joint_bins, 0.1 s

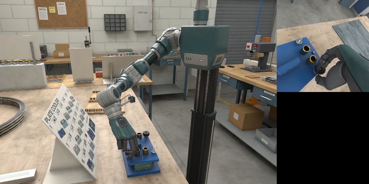R joints 54 13 -53 60 75 -68 -55, 614 42 85, 1 0 -100, 11 99 0, 28, tips 14 26 124, 24 70 126, 6 69 125, -9 40 66, -21 39 59. Torso joints 873. Base. Camera 1042 529 545, -67 -67 -32, -71 71 0

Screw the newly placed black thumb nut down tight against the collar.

125 132 128 138 123 133 142 60 128 129 128 128 128 128 128 128 128 128 128 128 128 128 128 128 128 128 128
